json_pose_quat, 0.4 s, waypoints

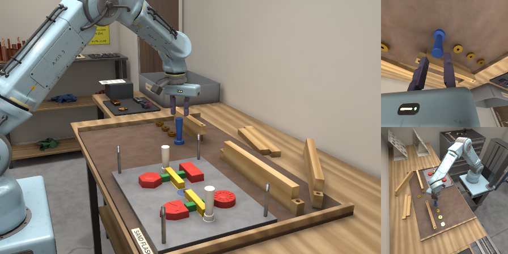R 588 215 116, 0 0 -100, -70 71 0, 32. Base. Camera 162 -840 445, 39 86 -32, 91 -41 1
{"arm": {"position": [0.588, 0.215, 0.116], "rotation": [0.003, 0.381, -0.925, 0.001], "gripper": 0.032}, "base": [0.000, 0.000, 0.000]}

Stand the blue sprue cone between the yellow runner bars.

{"arm": {"position": [0.589, 0.212, 0.082], "rotation": [0.000, 0.381, -0.925, -0.003]}}
